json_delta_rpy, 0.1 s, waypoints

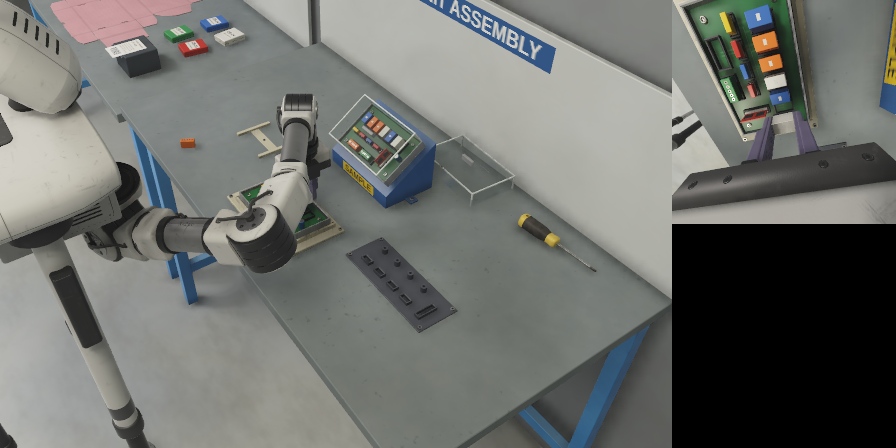R 642 -29 87, 0 -1 -100, 100 -1 0, 27. Base. Camera 83 -1014 1044, 40 62 -68, 83 -55 -1

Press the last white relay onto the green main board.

{"arm": {"position": {"x": 1.1, "y": -1.2, "z": -2.6}, "rotation": {"roll": 0.1, "pitch": 0.0, "yaw": -0.2}, "grip": 0.00}, "base": {"forward": -0.2, "left": 0.4, "turn_left": 0.0}}
